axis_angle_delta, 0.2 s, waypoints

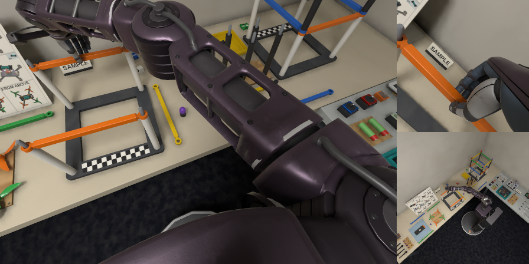R 664 107 954, 0 -1 -100, 100 6 0, 13, tips 13 25 104, 18 51 105, 4 50 105, -11 48 102, -23 48 91. Base. Head -23 60. Camera 113 -26 1327, 45 -19 -87, -39 -92 0

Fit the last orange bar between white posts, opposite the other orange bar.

position: 0.0 0.1 0.1; gripper: 2.5; thumb: 0.0 -0.8 0.0; index: 0.0 0.9 0.0; middle: 0.0 1.0 0.0; ring: 0.0 1.0 0.0; little: -0.1 1.0 0.1
base: 0.0 0.0 0.0
